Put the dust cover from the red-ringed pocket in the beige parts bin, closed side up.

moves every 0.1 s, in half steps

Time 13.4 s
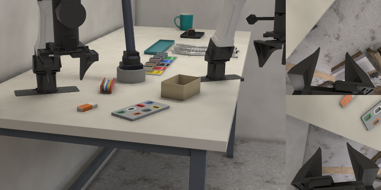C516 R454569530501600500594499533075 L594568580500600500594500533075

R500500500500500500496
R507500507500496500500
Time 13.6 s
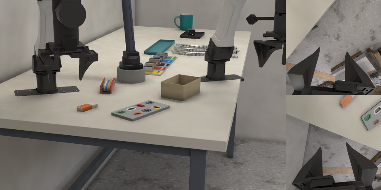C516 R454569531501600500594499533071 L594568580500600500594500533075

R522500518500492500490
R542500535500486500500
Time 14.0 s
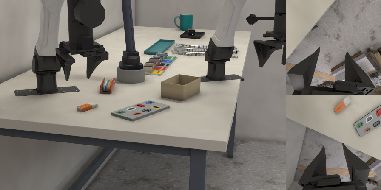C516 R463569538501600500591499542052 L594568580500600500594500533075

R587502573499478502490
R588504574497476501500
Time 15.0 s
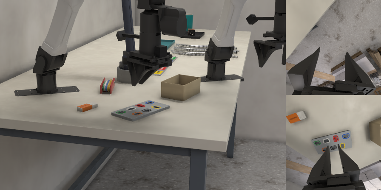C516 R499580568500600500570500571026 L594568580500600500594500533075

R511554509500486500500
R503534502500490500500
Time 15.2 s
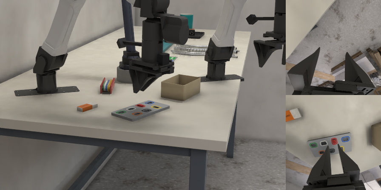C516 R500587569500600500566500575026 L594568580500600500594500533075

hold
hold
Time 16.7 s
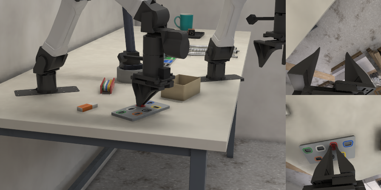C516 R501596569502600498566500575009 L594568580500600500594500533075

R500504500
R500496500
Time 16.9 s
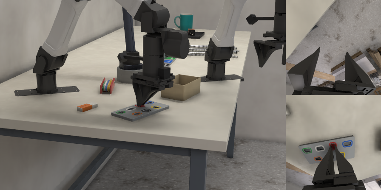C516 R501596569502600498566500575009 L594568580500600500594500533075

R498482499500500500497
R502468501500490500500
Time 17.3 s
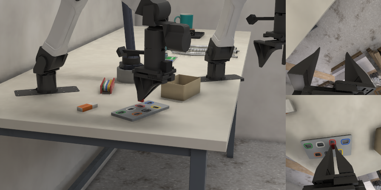C516 R502590570502600498557500582009 L594568580500600500594500533075

R530452531497426501500
R542456543499414502500
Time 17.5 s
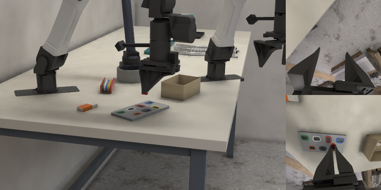C516 R505586573503600498535501594009 L594568580500600500594500533075

R550464548498410503500
R554472553498408503500
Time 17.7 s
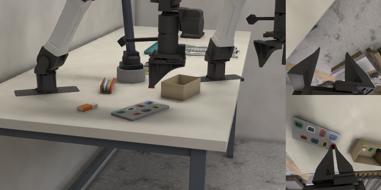C516 R509583576503600498514501599009 L594568580500600500594500533075

R556476558499408502500
R555482560499408502500
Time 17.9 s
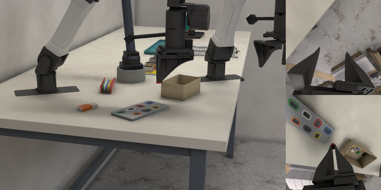C516 R516580583503600499477502597009 L594568580500600500594500533075

R554486557497408501500
R554492557496408502500
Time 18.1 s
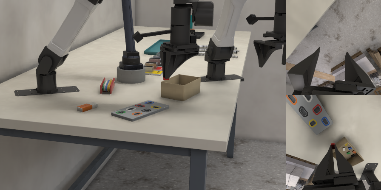C516 R521579588503600499449503586009 L594568580500600500594500533075

R552500553498412503500
R542506543498424503500
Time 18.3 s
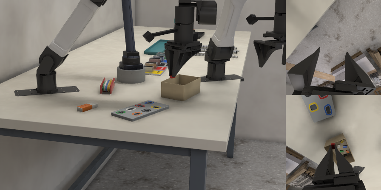C516 R526579593503600499428503569009 L594568580500600500594500533075

R527510529499442502500
R516510517499464502500
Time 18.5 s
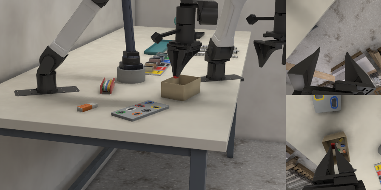C516 R528580596503600499417503556009 L594568580500600500594500533075

R507508507500482500500
R503504502500494500500
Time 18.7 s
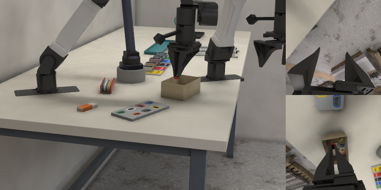C516 R528581596503600499415503552009 L594568580500600500594500533075

hold
hold
R501516503
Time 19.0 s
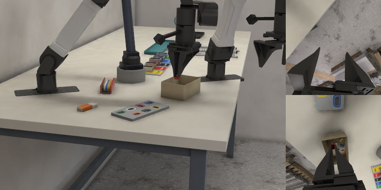C516 R528581596503600499415503552009 L594568580500600500594500533075

R499532506
R498550503
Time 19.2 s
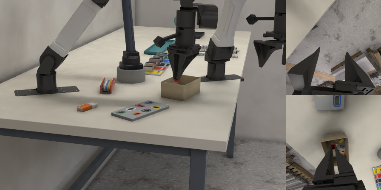C516 R528583597502600499414503552009 L594568580500600500594500533075

R499556502
R502554501
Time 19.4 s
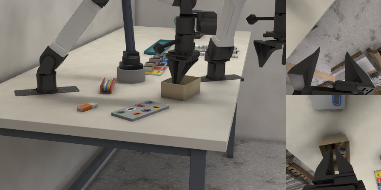C516 R528589597502600499414503552009 L594568580500600500594500533075

R501546503
R499534502
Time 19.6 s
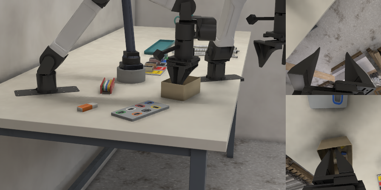C516 R528592597503600499414503552009 L594568580500600500594500533075

R500522500
R500514500
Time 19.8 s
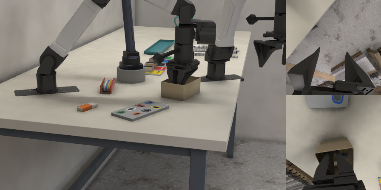C516 R528595597503600499414503552009 L594568580500600500594500533075

hold
hold
R500500500
hold
hold
hold
R500500500
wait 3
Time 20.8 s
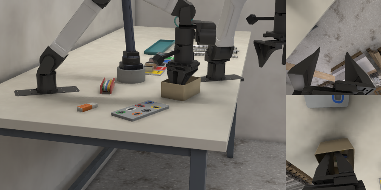C516 R528595597503600499414503552009 L594568580500600500594500533075

R500500500500500500508
hold
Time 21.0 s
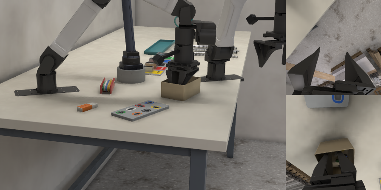C516 R528595597503600499415503552017 L594568580500600500594500533075

hold
R500492500
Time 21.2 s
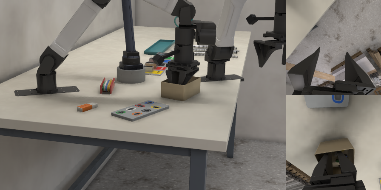C516 R528595597503600499415503552017 L594568580500600500594500533075

R502480501
R503454502
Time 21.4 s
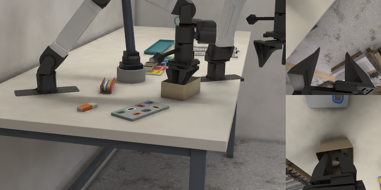C516 R528594597503600499414503552017 L594568580500600500594500533075

R503422502499500497507
R505400508500500496500
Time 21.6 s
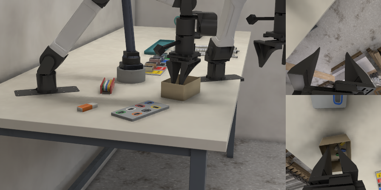C516 R529586597504600499414504552024 L594568580500600500594500533075

R507394511500500493519
R509408515
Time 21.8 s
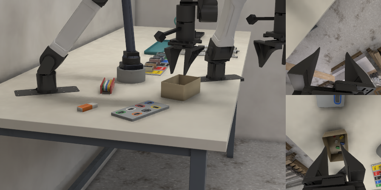C516 R530576598506600499414506551040 L594568580500600500594500533075

R508428517
R503456514
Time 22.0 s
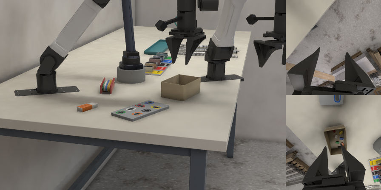C516 R531570600507600499414507551040 L594568580500600500594500533075

hold
hold
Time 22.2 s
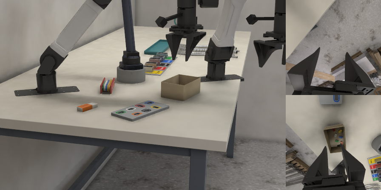C516 R531568600507600499414506551040 L594568580500600500594500533075

hold
hold
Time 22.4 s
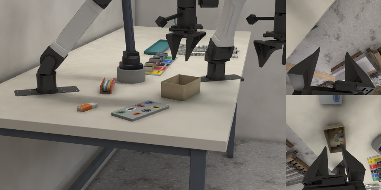C516 R531568600507600499414506551040 L594568580500600500594500533075

hold
hold
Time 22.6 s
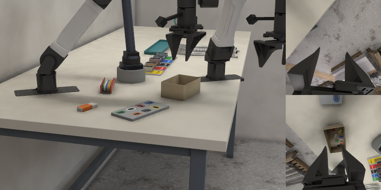C516 R531568600507600499414506551040 L594568580500600500594500533075

hold
hold
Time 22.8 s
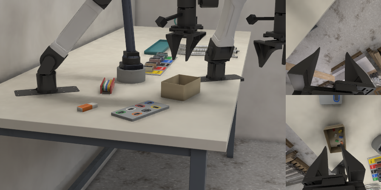C516 R531568600507600499414506551040 L594568580500600500594500533075

hold
hold
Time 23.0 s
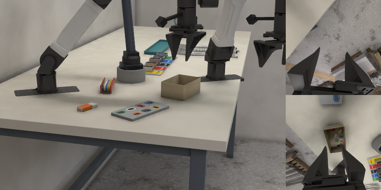C516 R531568600507600499414506551040 L594568580500600500594500533075

done
